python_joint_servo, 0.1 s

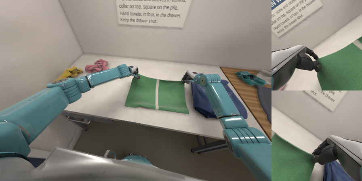R joints 46 22 -23 68 28 -46 16, 688 -256 915, 28 16 -95, 96 -1 28, 0, tips 15 39 125, 21 50 126, 3 49 127. L joints 68 23 -76 70 23 -43 66, 679 109 914, 27 -17 -95, -96 2 -27, 0, tips 16 -59 118, 22 -68 124, 5 -37 120. Torso joints 342. Base. Head 10 50. Camera 132 14 1394, 63 11 -77, 18 -98 0
right.servo_j([0.801, 0.386, -0.408, 1.189, 0.497, -0.811, 0.274])
right.gripper.move(0.000)
right.move_thumb(0.015, 0.039, 0.125)
right.move_index(0.021, 0.050, 0.126)
right.move_middle(0.003, 0.049, 0.127)
left.servo_j([1.178, 0.405, -1.319, 1.217, 0.410, -0.751, 1.157])
left.gripper.move(0.000)
left.move_thumb(0.016, -0.059, 0.118)
left.move_index(0.022, -0.068, 0.124)
left.move_middle(0.005, -0.037, 0.120)
torso.move(0.342)
base.move(0.000, 0.000, 0.000)
head.move(0.176, 0.873)

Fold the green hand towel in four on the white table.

right.servo_j([0.858, 0.343, -0.424, 1.026, 0.522, -0.703, 0.210])
right.move_thumb(0.020, 0.076, 0.104)
right.move_index(0.018, 0.024, 0.112)
right.move_middle(0.006, 0.034, 0.118)
left.servo_j([1.169, 0.337, -1.312, 1.062, 0.378, -0.653, 1.150])
left.move_thumb(0.020, -0.076, 0.107)
left.move_index(0.021, -0.049, 0.118)
left.move_middle(0.006, -0.035, 0.119)
